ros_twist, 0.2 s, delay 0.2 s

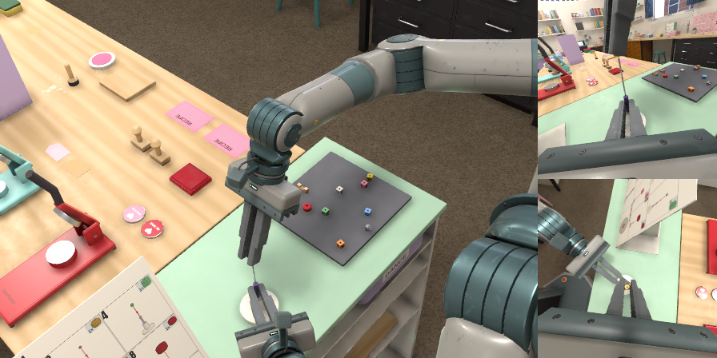R 503 239 986, 0 36 -93, 100 -1 0, 13. L 498 240 867, 81 -48 -34, -51 -86 -1, 9. Base. Camera -4 624 1833, 52 -46 -72, -73 -68 -8

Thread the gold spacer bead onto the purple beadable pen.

right_twist: {linear: {x: 0.000, y: 0.001, z: -0.015}, angular: {x: 0.00, y: 0.00, z: 0.00}}
right_gripper: {position: 0.000}
left_twist: {linear: {x: 0.000, y: 0.000, z: 0.000}, angular: {x: 0.00, y: 0.00, z: 0.00}}
left_gripper: {position: 0.000}
cmd_vel: {linear: {x: 0.000, y: 0.000}, angular: {z: 0.00}}
